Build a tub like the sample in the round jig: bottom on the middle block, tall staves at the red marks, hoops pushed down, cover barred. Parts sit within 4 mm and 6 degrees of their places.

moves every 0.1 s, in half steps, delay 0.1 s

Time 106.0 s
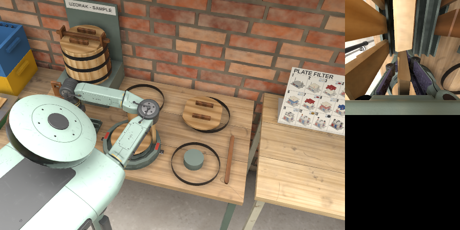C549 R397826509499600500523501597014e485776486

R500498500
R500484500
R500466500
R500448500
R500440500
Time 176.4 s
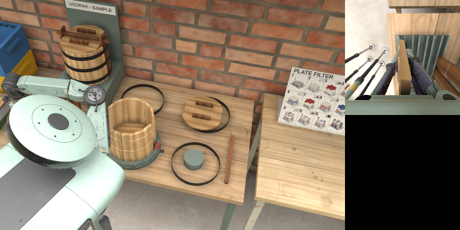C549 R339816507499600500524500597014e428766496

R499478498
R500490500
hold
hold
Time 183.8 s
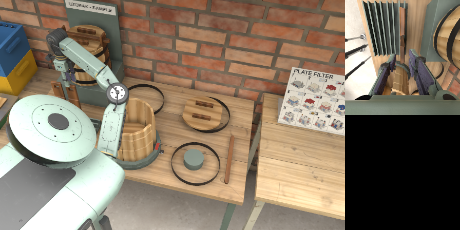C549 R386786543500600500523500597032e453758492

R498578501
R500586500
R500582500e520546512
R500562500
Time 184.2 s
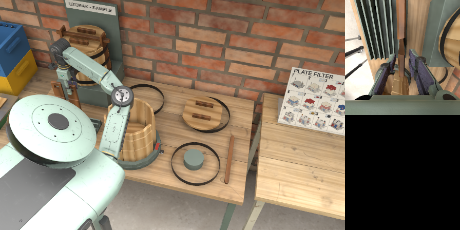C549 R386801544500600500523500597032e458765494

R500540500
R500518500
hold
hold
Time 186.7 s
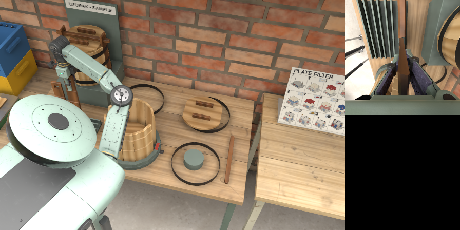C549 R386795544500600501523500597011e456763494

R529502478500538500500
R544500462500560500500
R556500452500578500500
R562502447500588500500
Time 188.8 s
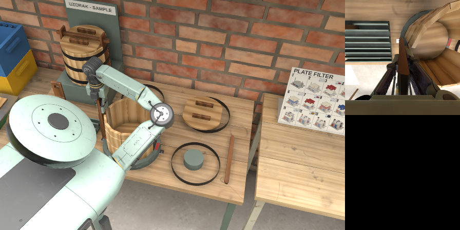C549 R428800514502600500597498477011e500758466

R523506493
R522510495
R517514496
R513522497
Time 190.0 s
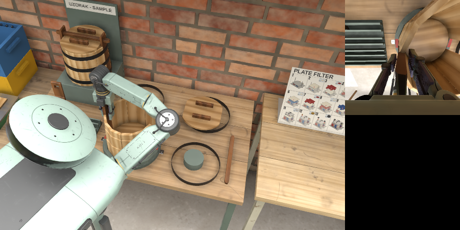C549 R433809512502600500597499476029e506763462

R500492500
R500458500
R500420500
R500394500
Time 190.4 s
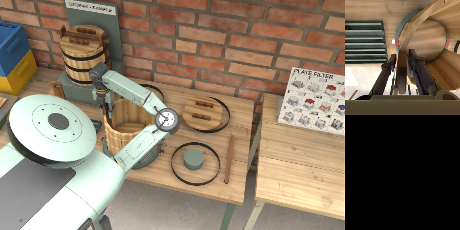C549 R434803512501600500597499476029e505761461

R500388500e475456498
R499400498
R496424501500498500503
R475458514500490500500
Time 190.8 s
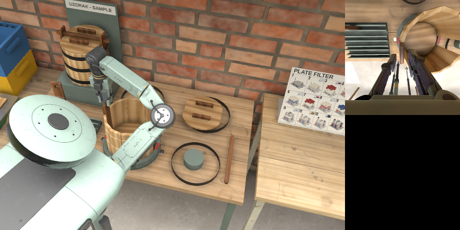C549 R433782512501600500597499476030e501752460

R450490527499478498500
R423508542500456497500
R407510551502436499500
R397510554501424502500
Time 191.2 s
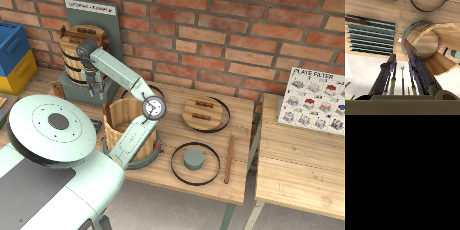C549 R422780519502600500600498498033e492750468

R392512556500420503500
R393512557500424500500
R395512556500428500500
R392512558501426502500
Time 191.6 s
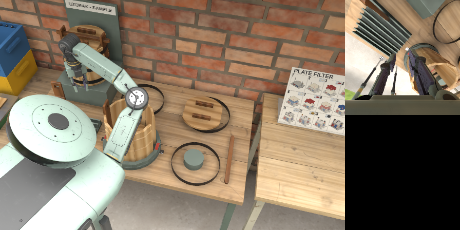C549 R401781530501600500587499549033e474754483

R393512557501424502500
R393512557501424502500
R398510553501426502500
R413510546501438502500
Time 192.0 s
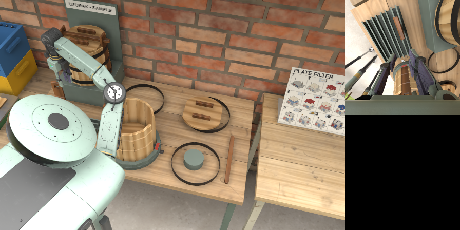C549 R379783542501600499550500586033e450757492

R438508535501454502500
R464506520501474502500
R487502509503490500500
hold
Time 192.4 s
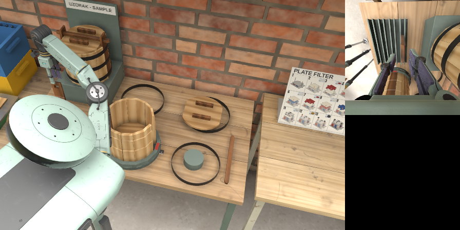C549 R368785547500600499524501597033e431759494

R500500503
hold
hold
R500520500500498500500
R500542503
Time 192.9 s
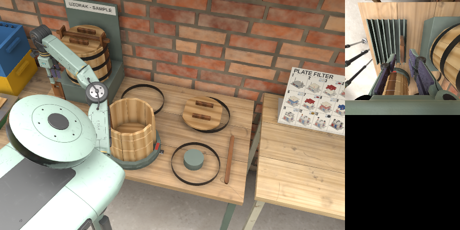C549 R368785548500600500524500597033e431759493

R500566503
R500580503
R500586500
R500582500
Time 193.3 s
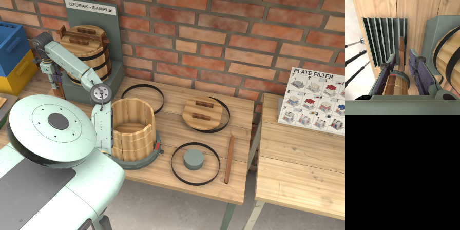C549 R368796548501600500523500597033e435764496

R500560500500500503500e520538512
R500538500
R500520500
hold
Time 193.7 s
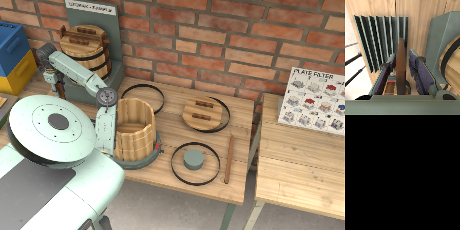C549 R368810548500600500523500597033e440772498

hold
R500498500500500500467
hold
hold
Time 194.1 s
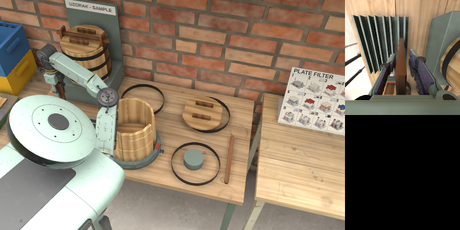C549 R368811548499600500523500597032e440772498

hold
hold
hold
hold
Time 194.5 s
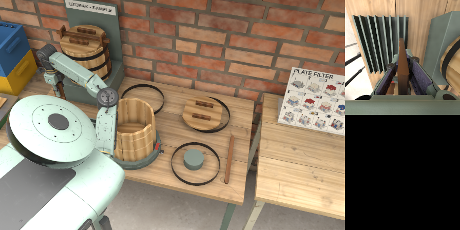C549 R368810548499600500523500597012e440772498

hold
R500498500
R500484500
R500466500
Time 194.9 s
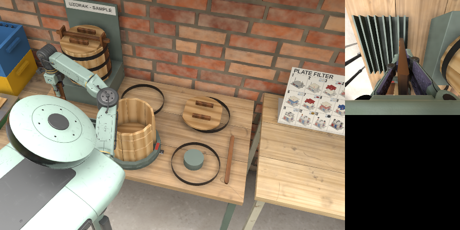C549 R368810548500600500523500597011e440772498

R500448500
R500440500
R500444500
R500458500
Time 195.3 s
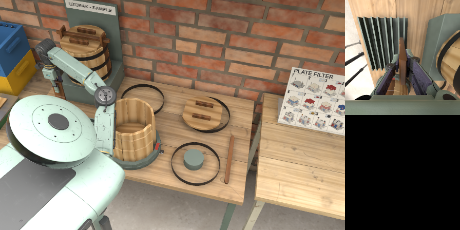C549 R368801548499600500523500597013e438768497

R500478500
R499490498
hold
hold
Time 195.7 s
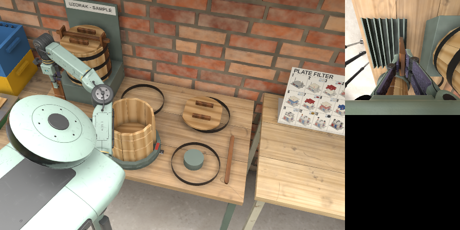C549 R368796548500600501523499597011e436765496

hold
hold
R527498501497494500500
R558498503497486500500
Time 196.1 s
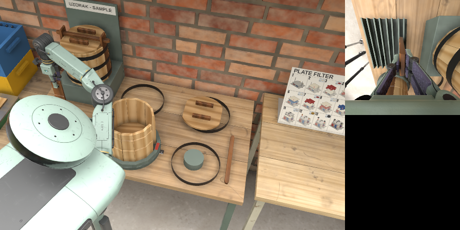C549 R368796548500600501523499597010e436765496

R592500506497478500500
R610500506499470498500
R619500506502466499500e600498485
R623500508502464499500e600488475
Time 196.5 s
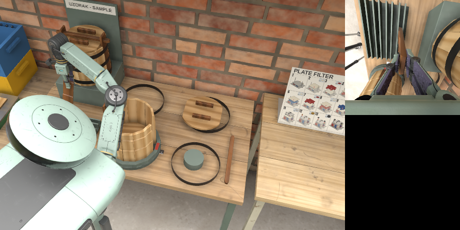C549 R386796549498600499510501600015e450765496

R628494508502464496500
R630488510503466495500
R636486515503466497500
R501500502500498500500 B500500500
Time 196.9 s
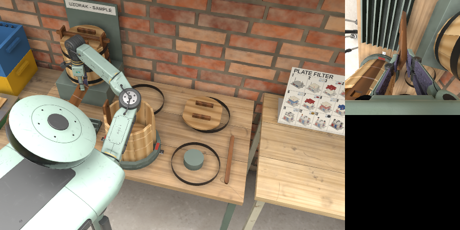C549 R400797548497600498496502600019e465765492

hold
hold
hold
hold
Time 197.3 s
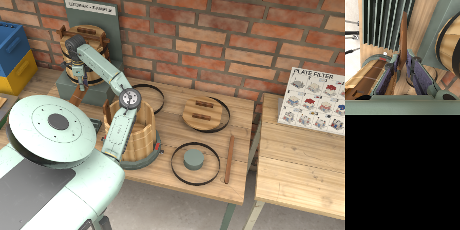C549 R400797548496600497497503600018e465766492

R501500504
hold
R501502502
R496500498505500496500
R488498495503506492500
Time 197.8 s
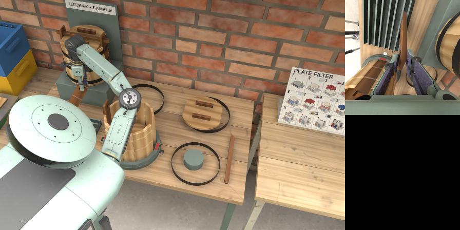C549 R400797547497600497497503600018e465765492

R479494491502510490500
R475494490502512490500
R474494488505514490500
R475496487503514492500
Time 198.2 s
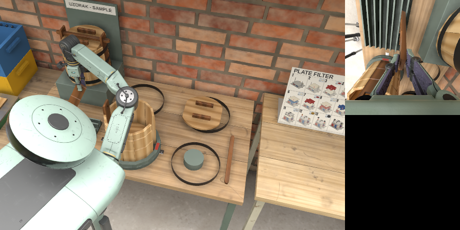C549 R397796546503600498507502600015e461763492

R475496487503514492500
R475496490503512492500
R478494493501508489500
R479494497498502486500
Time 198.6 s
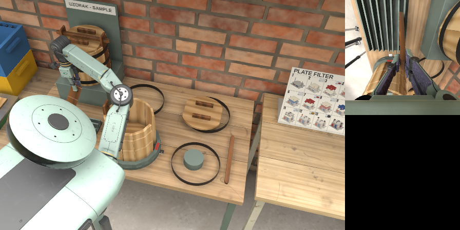C549 R392795543509600499520499598011e456760492

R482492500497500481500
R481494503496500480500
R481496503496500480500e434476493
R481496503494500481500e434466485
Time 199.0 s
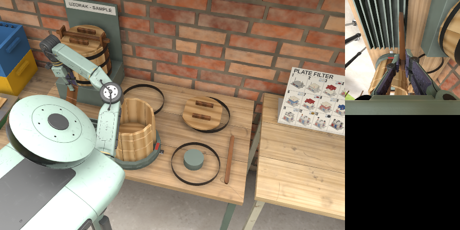C549 R388794543522598497521498598011e445758493

R481496503497500481500e431464480
R480498504496500480500e424470479
R480502504496500480500e421476475
R480500504497500481500e420482477
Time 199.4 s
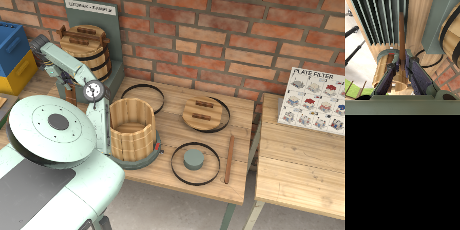C549 R384794544535593494521499598011e430752490

R484500503498500486500e438490480
Re466494487
R498500501500500497500
hold
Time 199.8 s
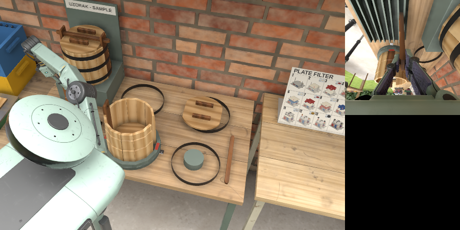C549 R381794544544589492521498598011e418749486

hold
R500504500
R500508500500500500521
R500508500
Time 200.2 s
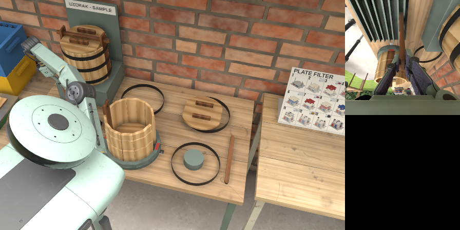C549 R381794544545589492521498598011e417750486

hold
hold
hold
hold
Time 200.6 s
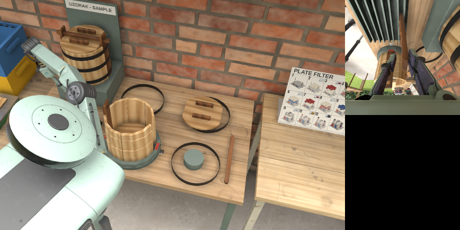C549 R381795545545589492521498598032e417750486

R500500500500500503500
R500506500502500511500e532494504
R503510500504500523500e563490509
R506514500505502530500e582490509
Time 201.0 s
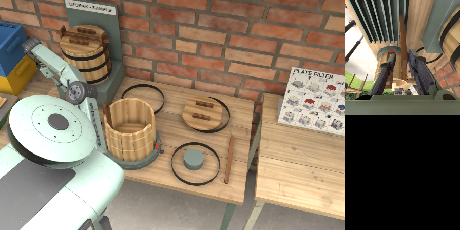C549 R381796544542590492521499598032e420749486

R503514500506502532500e585494507
R502516499506502532500e586500505
R502516499505502533500e587510507
R503518500506502534500e589520508
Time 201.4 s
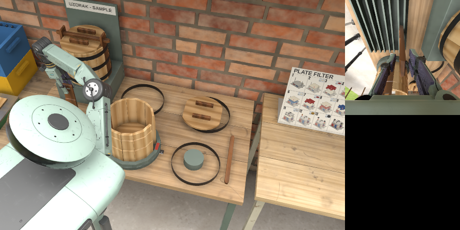C549 R381799544522597496522499598032e436748488

R503520500505500533500e583530511
R503532500504500523500e566542515
R500544500e538546517
R498546501500500503500e519538516
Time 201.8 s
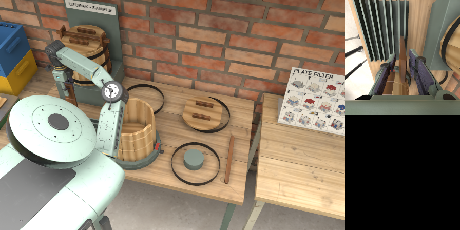C549 R382803544502600500523500597032e452753490

R500538500
R501520502
hold
hold
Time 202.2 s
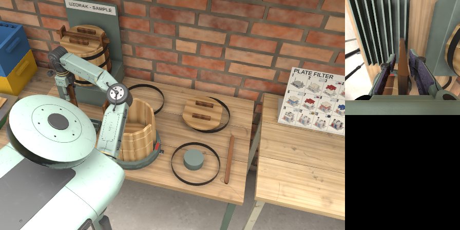C549 R382810544500600500523500597032e455759492

R500500500500500500468
hold
hold
hold
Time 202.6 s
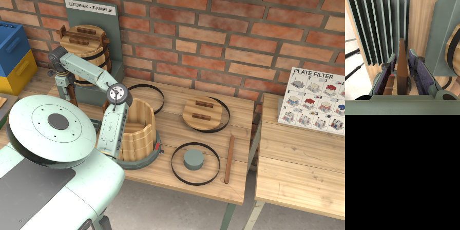C549 R382811544500600500523500597026e455759492

hold
hold
hold
hold
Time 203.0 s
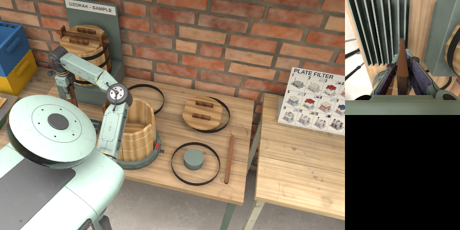C549 R382811545500600500523500597012e455759492

R500496500
R500482500
R499462498
R500446497
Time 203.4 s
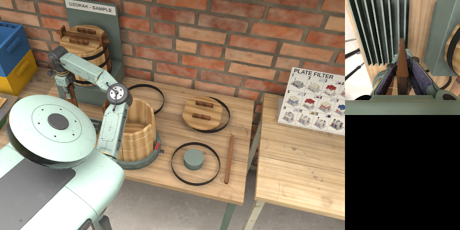C549 R382809545500600500523500597011e455759492

R500442497
R500446500
R500456500
R500472500
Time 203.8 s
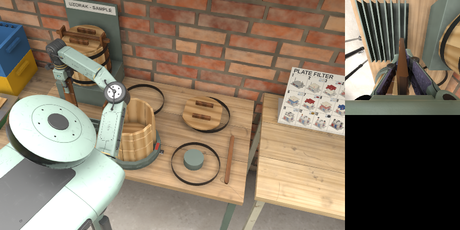C549 R382799544500600500523500597011e452754490

hold
R500498500
hold
R500498500
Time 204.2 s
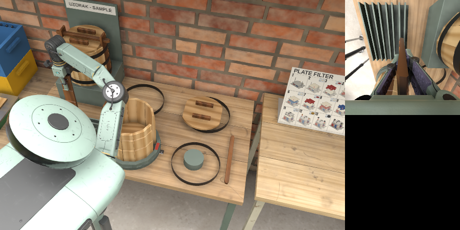C549 R382795544500600500523500597011e451753490

hold
R503498500
R525500502500494500500
R555500506500484500500
R587500510500476500500
R605500512498470501500
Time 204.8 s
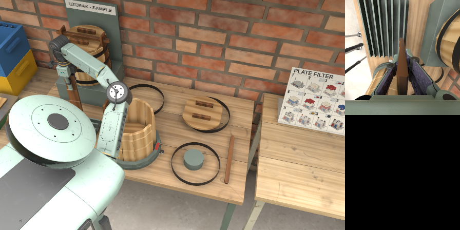C549 R389795545500600500516500599011e455753489

R614500513498468501500
R617502513500468500500
R615502512499468498500
R617500513499468498500
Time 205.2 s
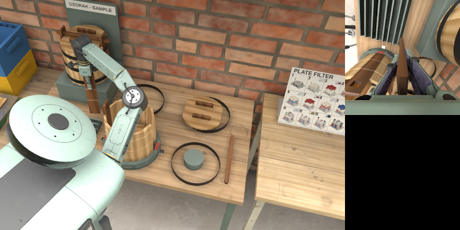C549 R412795548500600501493499600011e472755485

R614500513499468498500
R614500513500468500500
R614500513500468500500
R614500513500468500500
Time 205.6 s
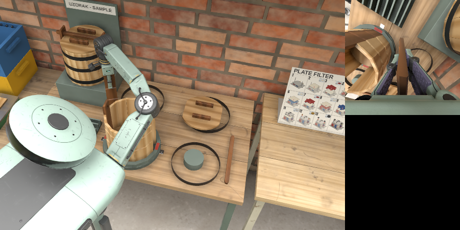C549 R436795550499600500471500596011e485758479

R618500512502466499500
R615500505502468499500
R617502495499466498500
R615502486499466498500
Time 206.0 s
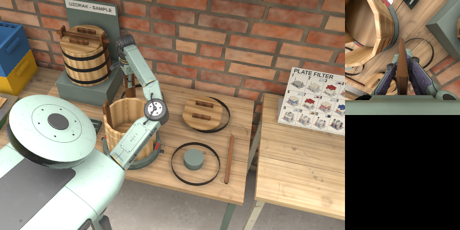C549 R460796552500600501450499586011e494761473

R611500473500466500500
R609500462502468499500
R599500447500468500500
R593502436499466498500
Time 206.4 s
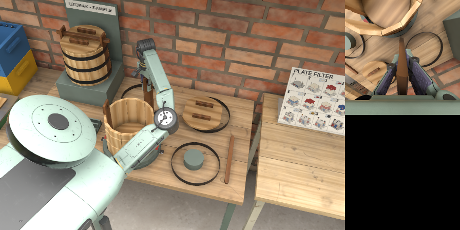C549 R482796545500600501431499572011e504763464

R585500421499466498500
R575500412500466500500e551504409
R560500401498466501500e542486395
R544500394498468501500e535486393
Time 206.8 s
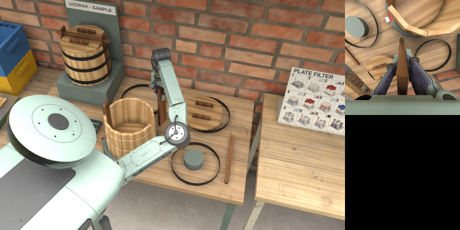C549 R499797529500600501415499553011e516765447

R524500390497468500500e531498395
R510502389497468500500
R491504397497470500500e518508411
R475508413498474501500e505490420
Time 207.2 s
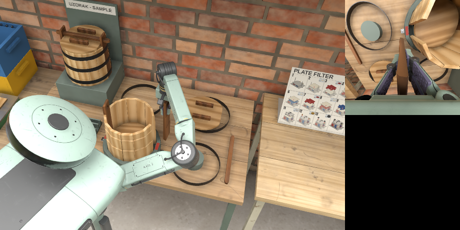C549 R504797506500600501405500532011e522765425

R458510451497484503500e496480456
R453512485
R463510506
R484504506500500500500
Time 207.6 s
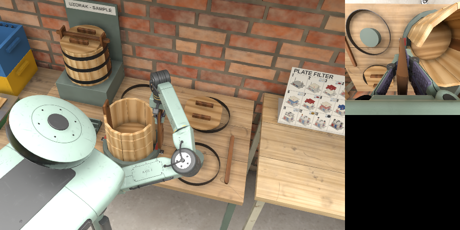C549 R496799498499600500403500523011e523763415

hold
hold
hold
R490500503
R480500504
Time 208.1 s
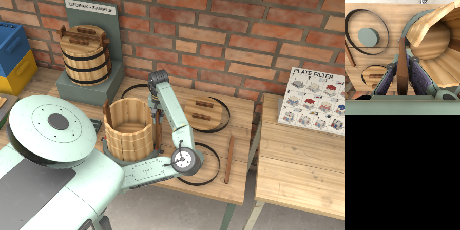C549 R495800498499600500403499523011e523763416

R474502507
R474504507
R475508505
R479514503
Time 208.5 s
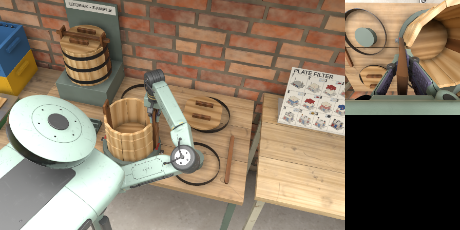C549 R490800500500600500403500523011e522762418

R487522503
R494530502
R498532501
R500528500500498500518
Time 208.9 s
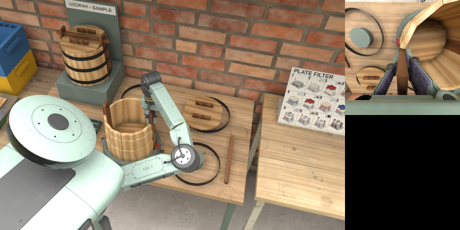C549 R487804500499600500403499523011e523764420

R500516500
R500506500500500500500
hold
hold
